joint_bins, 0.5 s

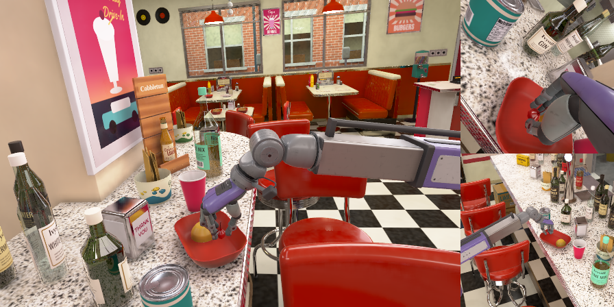R joints 19 101 201 -6 -63 -6, 785 -268 1095, -5 -17 -98, 96 -27 0, 16, tips 15 31 122, 21 63 123, 4 61 123, -12 57 120, -28 59 108. Torso joints 669. Camera 980 305 1493, -36 -88 -32, -91 40 -7

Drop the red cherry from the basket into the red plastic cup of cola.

128 128 128 128 128 128 3 128 128 128 128 128 128 128 128 128 128 128 128 128 128 128 128
